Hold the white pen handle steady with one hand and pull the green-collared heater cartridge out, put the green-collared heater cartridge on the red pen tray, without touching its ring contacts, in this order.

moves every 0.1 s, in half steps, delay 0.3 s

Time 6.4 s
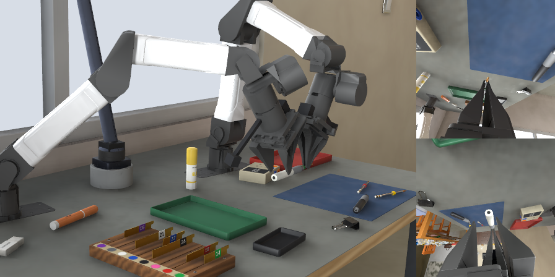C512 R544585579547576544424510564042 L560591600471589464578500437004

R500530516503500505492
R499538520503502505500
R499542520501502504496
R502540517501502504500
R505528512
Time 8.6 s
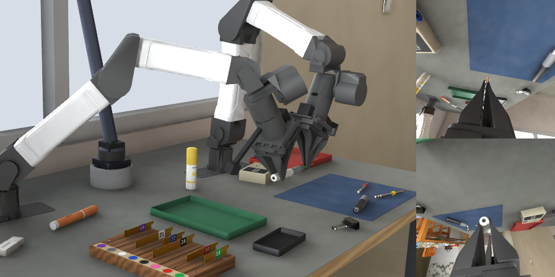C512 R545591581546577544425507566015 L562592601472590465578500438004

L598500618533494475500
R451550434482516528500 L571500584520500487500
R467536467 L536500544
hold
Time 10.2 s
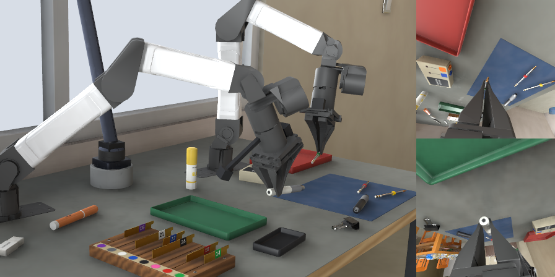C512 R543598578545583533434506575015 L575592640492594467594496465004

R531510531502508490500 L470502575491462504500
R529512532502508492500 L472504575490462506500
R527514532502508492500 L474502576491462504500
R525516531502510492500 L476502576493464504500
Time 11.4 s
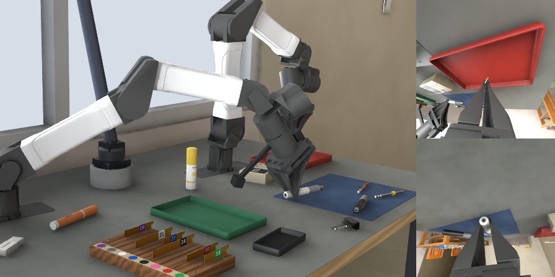C512 R555603594557577530445508583015 L564598684517590461593499537004

R500532506500500502500 L499524496
R491542502 L499520496
R489544501 L499514498
R489544501
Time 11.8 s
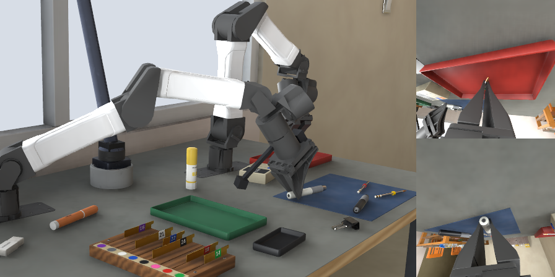C512 R557604596558576530446509583015 L564605685517590460592500539004

hold
hold
R493538502494500509500
R495532503494498509510 L497514495498498500510
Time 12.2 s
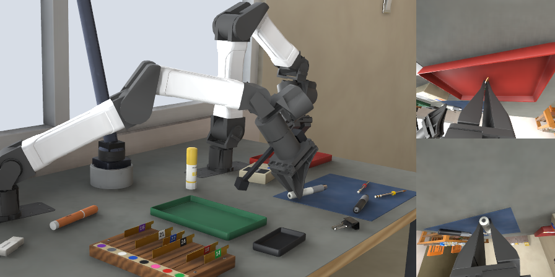C512 R557604596559575530446509583015 L563606685517590460592500539004

R495526503494498509507 L499508496498498500508
R495522505496498507505 L499500498498498500511
R493520502 L502494500499498498500
R494510500 L507488504501498496500
R486480497500500500500 L506472508503500495500
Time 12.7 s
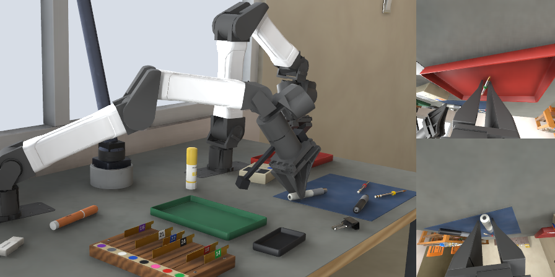C512 R558603596558576529445510583022 L563606684517590460592500540012

R482442491504500493507 L503454513503502495510
R464412480504498491500 L499434520505502497500
R459382473505498487509 L493422527504500499515
R450380462 L488420530
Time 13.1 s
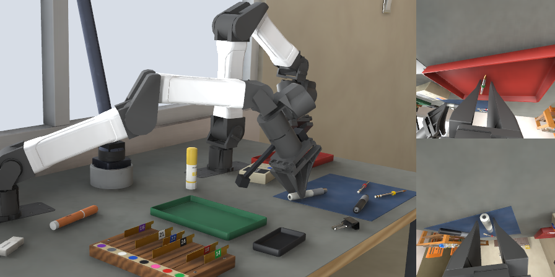C512 R557603595557577529445510583030 L563605684517590459592501540019

R443400456504500493504 L484426529502500500506
R446432461 L485440525500502502500
R459462475 L489454520
R472486489
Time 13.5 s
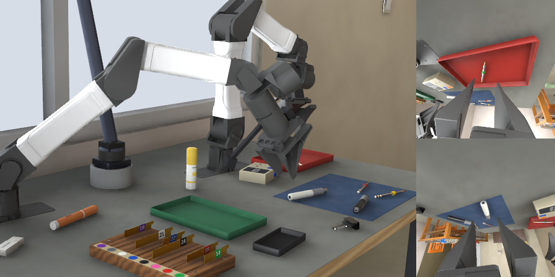C512 R548589591559575530445510583046 L562593688517590460592500540044

L495492505
R494484499
hold
L499498506
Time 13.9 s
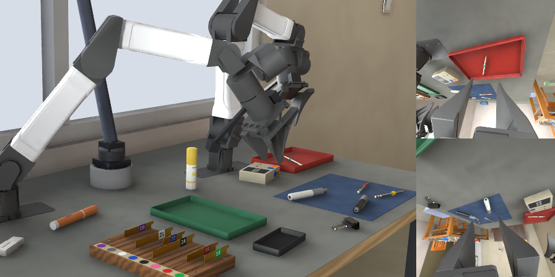C512 R540582585559575530446510584050 L560584691517590460592500539050

hold
hold
hold
hold
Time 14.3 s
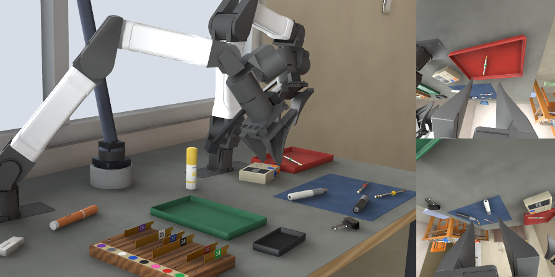C512 R540582585559575530446509584050 L560584691517590460592500539050

hold
hold
hold
hold
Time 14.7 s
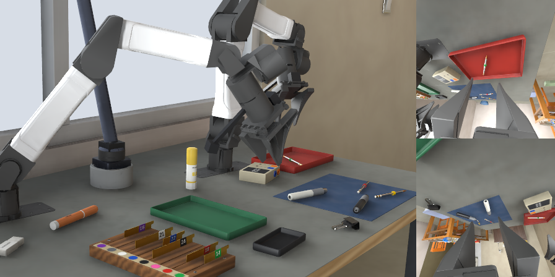C512 R540582585559575530446509584050 L560584691517590460592500539050

done
